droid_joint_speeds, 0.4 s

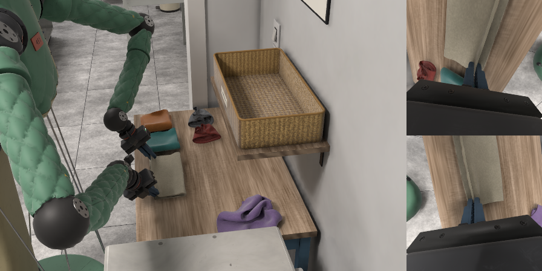R joints 41 59 -99 128 -4 -42 4, 464 -149 807, 50 44 -75, 82 4 57, 3. L joints 61 37 -123 128 3 -82 27, 464 86 804, 57 -4 -82, -82 -3 -57, 4. Torso joints 856. Base. Camera 495 -1550 1871, 9 85 -52, 99 -12 -3

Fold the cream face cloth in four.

[-0.02, 0.03, 0.00, 0.05, -0.03, -0.02, 0.01, 0.85, -0.02, 0.00, 0.00, 0.06, -0.02, -0.06, 0.00, 0.88, 0.000, 0.000, 0.000, 0.000]
